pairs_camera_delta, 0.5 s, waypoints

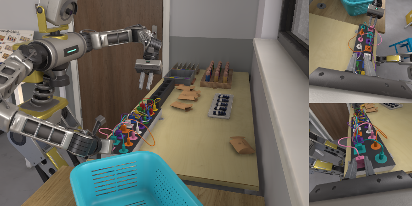R -172 156 1087, 22 17 96, 97 8 -24, 22. L -42 -69 1277, -18 92 -35, -96 -9 25, 22. Base. Camera 1320, 0 -94 -34

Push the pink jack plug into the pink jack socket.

R: position x=+0 y=-3 z=-2 rotation rx=-1.8 ry=+0.0 rz=+0.8 grip=-22 | L: position x=+1 y=+0 z=-1 rotation rx=+0.1 ry=+0.0 rz=+0.1 | base forward=+0 left=+0 turn_left=+0.0
